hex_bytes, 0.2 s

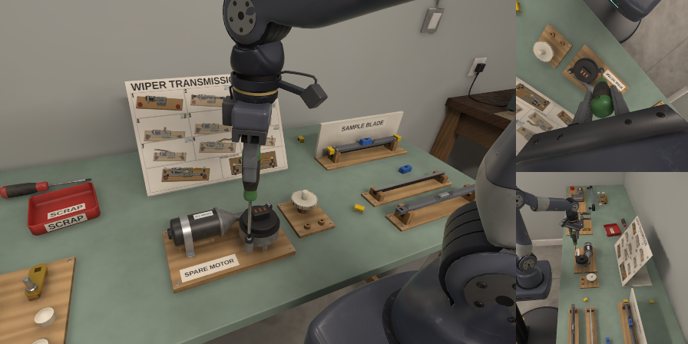R 0 260 396, -1 100 0, -11 0 -99, 32. Base. Camera 1359, 2 56 83, 100 -4 0

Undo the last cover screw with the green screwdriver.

7FA8017FF7DE7F4250C8C800800800
